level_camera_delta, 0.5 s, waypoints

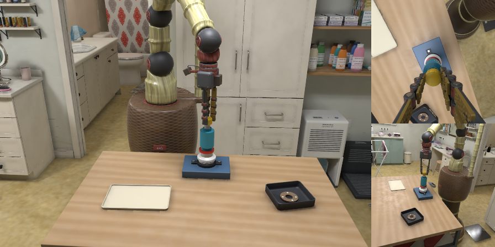R 76 459 1156, 0 100 0, 41 0 91, 34. Base. Camera 1545, 0 39 92, 100 1 0

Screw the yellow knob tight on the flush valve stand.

R500501501500623500490 B500500500
